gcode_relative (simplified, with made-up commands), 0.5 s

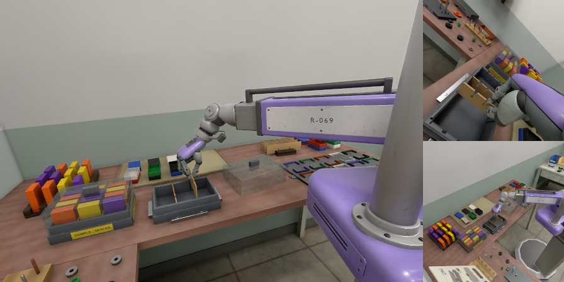R 344 514 101, 4 0 -100, -32 95 -1, 0, tips 15 40 121, 23 54 121, 6 53 122, -8 29 64, -17 31 56. Base. Camera -283 418 441, 95 2 -33, 1 -100 -5

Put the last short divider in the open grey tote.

G91 G1 X1.4 Y-0.1 Z-5.9 A-0.3 B1.1 C-0.1 S0.0
